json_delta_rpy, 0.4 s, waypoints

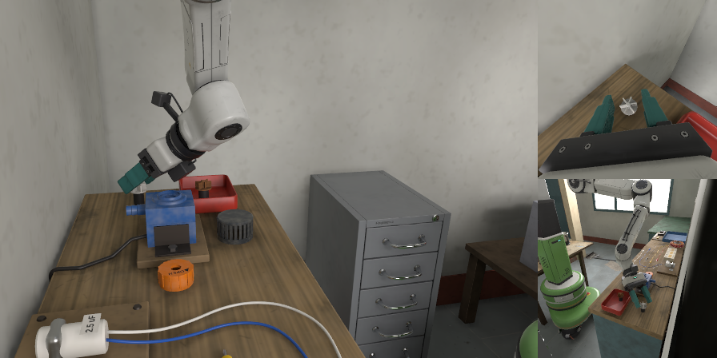R 833 -310 832, 63 -47 -62, -60 -80 0, 48. Camera 789 489 1100, -23 -92 -32, -97 24 2

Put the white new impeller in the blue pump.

{"arm": {"position": {"x": 0.0, "y": 0.4, "z": 0.0}, "grip": 0.15}}
